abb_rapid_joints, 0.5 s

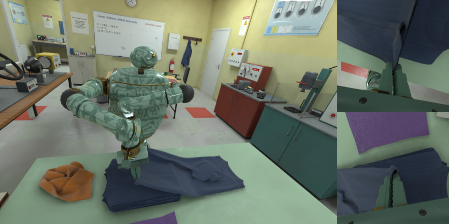R joints 106 15 -103 70 -103 83 30, 601 -46 962, 11 18 -98, 1 -98 -18, 3. L joints 115 -4 -104 99 -105 99 69, 364 -53 962, 0 17 -99, 2 -99 -17, 5. Torso joints 291. Base. Camera 1040 -91 1459, -87 27 -41, 24 96 13
T_ROB_R: MoveAbsJ [106.3,15.0,-102.8,70.2,-102.6,83.1,29.7], vmax, fine, tool0;
T_ROB_R: g_MoveTo 3.1;
T_ROB_L: MoveAbsJ [115.1,-4.1,-104.5,98.8,-104.9,99.0,69.1], vmax, fine, tool0;
T_ROB_L: g_MoveTo 4.7;
Set_torso [290.8];
Set_base [0.0,0.0,0.0];

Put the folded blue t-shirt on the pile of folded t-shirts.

T_ROB_R: MoveAbsJ [106.3,15.1,-102.8,70.3,-102.6,83.1,29.8], vmax, fine, tool0;
T_ROB_R: g_MoveTo 0.0;
T_ROB_L: MoveAbsJ [115.1,-4.1,-104.5,98.7,-104.9,99.0,69.1], vmax, fine, tool0;
T_ROB_L: g_MoveTo 6.8;
Set_base [-0.2,-12.9,0.0];
